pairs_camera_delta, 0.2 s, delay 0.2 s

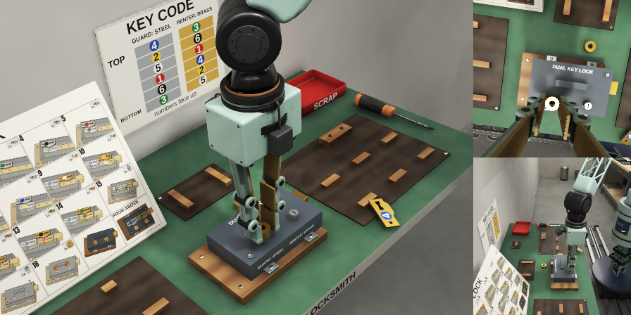R 41 107 955, 8 81 59, 72 -45 52, 27. Base. Camera 750, -8 -81 -59

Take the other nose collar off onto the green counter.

position x=-28 y=-30 z=+12 rotation rx=+0.0 ry=+0.1 rz=-0.2 grip=-14 | base forward=+0 left=+0 turn_left=+0.0
